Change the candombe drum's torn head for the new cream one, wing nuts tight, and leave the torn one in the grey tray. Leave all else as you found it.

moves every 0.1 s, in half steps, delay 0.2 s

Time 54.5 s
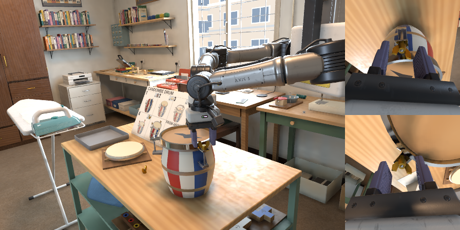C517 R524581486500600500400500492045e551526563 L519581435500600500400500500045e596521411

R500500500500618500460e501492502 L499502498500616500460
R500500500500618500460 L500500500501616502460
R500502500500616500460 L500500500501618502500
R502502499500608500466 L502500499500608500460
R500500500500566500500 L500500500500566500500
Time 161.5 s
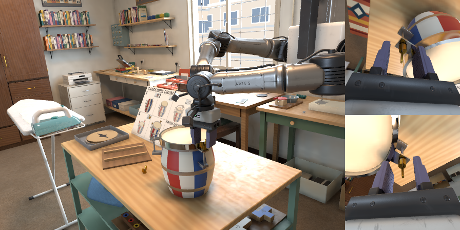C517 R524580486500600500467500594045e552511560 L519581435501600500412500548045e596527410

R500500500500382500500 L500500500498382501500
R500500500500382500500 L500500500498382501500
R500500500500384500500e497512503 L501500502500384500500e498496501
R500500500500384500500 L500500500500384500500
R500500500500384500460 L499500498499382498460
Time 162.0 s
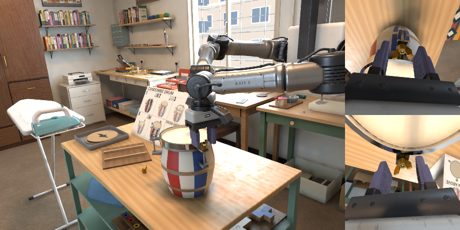C517 R524580486500600500401500511046e551515561 L519580435500600500419500441045e596527410

R500502500500382500460 L500502500499382498460e498496501
R500500500500382500460 L501500502500384500460
R498500501500382500460 L500498500498384501460
R500500500500390500465 L499500498498390499500
R500500500500432500500 L498500501500432500500e498496501
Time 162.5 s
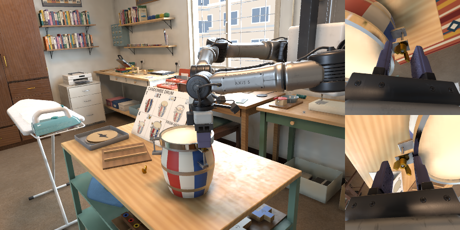C517 R524580486500600500447500415030e551518562 L519580435501600500517500402027e596526410

R500500500 L500500500
L500500500500498500500
hold
L500500500500500500500
R501500502500500500500
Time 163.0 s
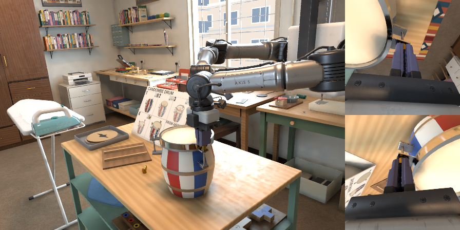C517 R524580486500600500485500401003e551519562 L519580435501600500555500417003e596526410

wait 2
R501500502500550500500 L500500500500548500500
R501500502500600500500 L500500500500598500500
R501500502500616500500e502486499 L500500500500616500500e499498498
R500500500500618500500 L500500500502616499500
R500502500500618500500 L500500500502616499500
R500502500500616500500 L500500500502618499500e502500499
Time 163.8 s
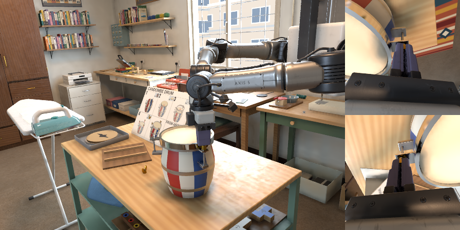C517 R524580486500600500425500434003e551517562 L519580435501600500489500401003e596526410

R500502500500616500500 L500500500502618501500
R498502501500618500500 L500500500502616501500
R498502499500618500500e504486493 L500500500502616501500e501500496
R498500499500616500500 L500500500502616501500
R499502498500616500500 L500500500502616499500
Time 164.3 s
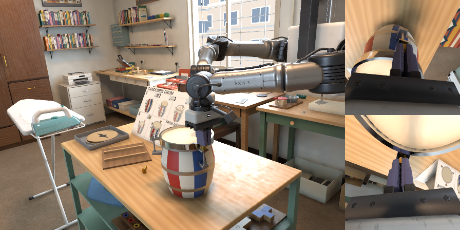C517 R524580486500600500408500539003e551514561 L519580435501600500406501466003e596527410

R499502498500618500540 L500500500504618499540e500504500
R499502498500616500540 L500500500504618499540
R500502500500608500540e505482490 L500500500502610499540
R498500501500570500540 L500500500502570499537
R500498500500520500500 L500500500502518499500
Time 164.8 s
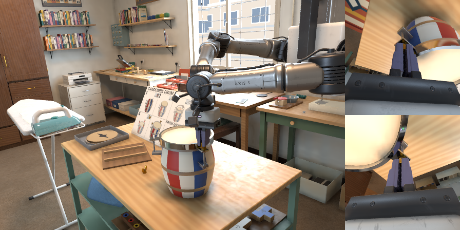C517 R524580486500600500483500599005e552511559 L519581435501600500421501562008e596527410

R502500499500456500500 L500500500500454500500e500492500
R502500499500406500500 L500500500500406500500
R500500500500386500500 L500500500500386500500
R498500501500382500500 L500502500499382498500e500498500
R498500501500382500500 L500500500499384498500
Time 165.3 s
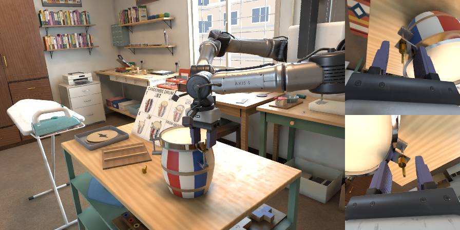C517 R524580486500600500478500598045e552510559 L519580435501600500418500557045e596527410

R500500500500384500500e497512503 L500498500498384501500
R500500500500384500500 L500498500498382501500
R500502500500382500500 L500502500500382500500
R500502500500382500500 L500502500500384500500
R500500500500384500460 L500500500499384498460e500494500
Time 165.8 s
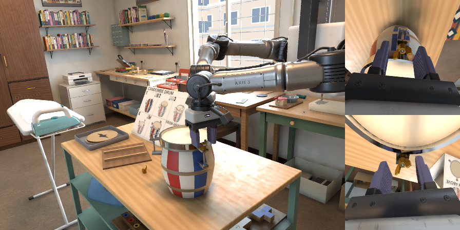C517 R524580486500600500401500511045e551516561 L519580435501600500419501441045e596527410

R500500500498384501460 L500498500499382498460
R500498500498382501460e497508503 L500498500498382501460
R500500500500382500500 L501500502498384501500
R500502500500392500463 L500502500500392500462
R500502500500434500500 L500502500500434500500
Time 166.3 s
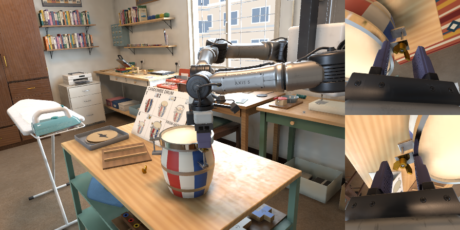C517 R524580486500600499438500422037e551518562 L519580435501600500507500400038e596526410

R500500500500480500500 L500500500500480500500
R500500500500502500500 L500500500500502500500
R500500500500512500500 L500500500500512500500
R500500500500550500500 L500500500500548500500e498494501
R500500500502588499500 L500500500502588499500
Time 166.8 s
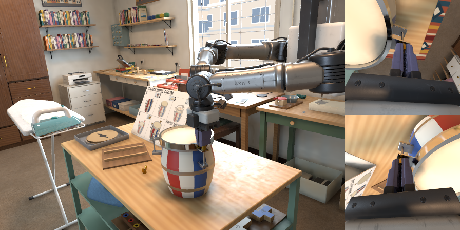C517 R524580486500600499483499401003e550520562 L519581435501600500554500416003e596527410

R500500500502608499500e503486497 L500500500502608499500
R500500500500614500500 L500500500500616500500
R500500500500616500500 L500500500500618500500
R500500500500616500500 L500500500502616499500e500500500
R500500500500616500500e503486495 L500500500502616499500
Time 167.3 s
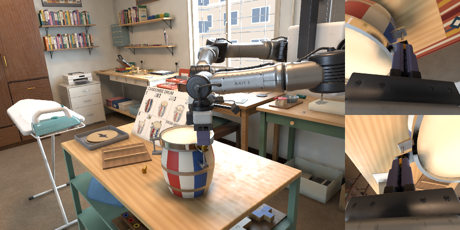C517 R524580486500600500418500443003e551517562 L519581435501600500478500403003e596527410

R500500500500618500500 L500500500502616499500
R500500500500618500500 L500500500502616501500
R500500500500616500500 L500500500502618501500e503500497
R500500500502616499500 L500500500502616499500
R498500501502618499540e506482492 L500500500502616499540
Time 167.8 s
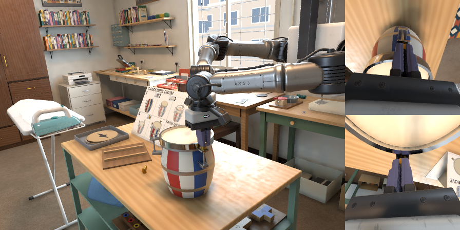C517 R524580486500600499413500549003e551514561 L519581435501600500403501477003e596527410

R498500501500616500540 L502500499502618499540
R500500500499608498540 L502500499504610499540e503498497
R500500500501570498536 L500500500504568499540
R502498499502518499500 L500500500502518499539
R500498500500456500500 L500500500500456500500
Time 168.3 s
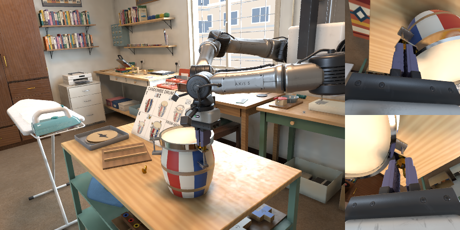C517 R524581486500600499503501600018e552510559 L519581435500600500435500576005e596527410

R500500500500406500500 L500500500499406498500
R500502500500386500500e497510503 L500500500499386498500
R500500500500384500500 L500500500500384500500
R498500501498382501500e497506503 L500500500498382501500e500496500
R500502500498382501500 L500500500498382499500
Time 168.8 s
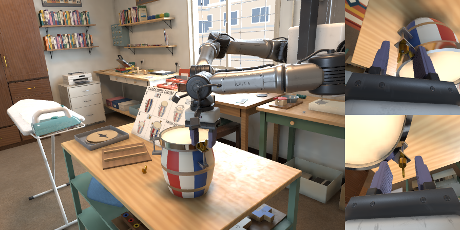C517 R524580486501600500447500585043e552512560 L519581435501600500404501527044e596527410

R500500500500384500500 L501498502500382500500
R500500500500384500500 L500500500500384500500e499496498
R500500500500382500500 L499500498500384500500
R500500500500382500460 L500500500500382500460
R500500500498384501460 L500500500499382498460e500494500
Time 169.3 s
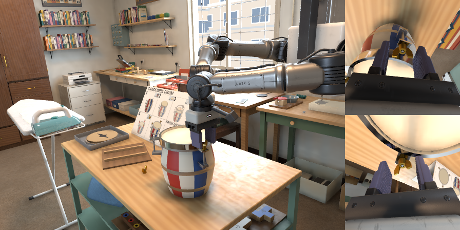C517 R524581486500600500401500489045e551516561 L519581435501600500434501425044e596527410

R500502500498382501460 L500500500499382498460
R500500500500382500500 L500500500498384501500
R500500500500392500464 L500502500498392501462
R500500500500434500500 L500500500500432500500e498496501
R500500500500478500500
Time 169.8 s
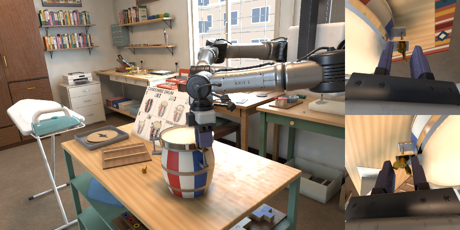C517 R524580486500600500466500406023e550519562 L519581435501600500538500408024e596527410

R500500500500496500500
hold
hold
hold
R500500500500550500500 L502500499500550500500
R500500500500600500500 L502502499500598500500
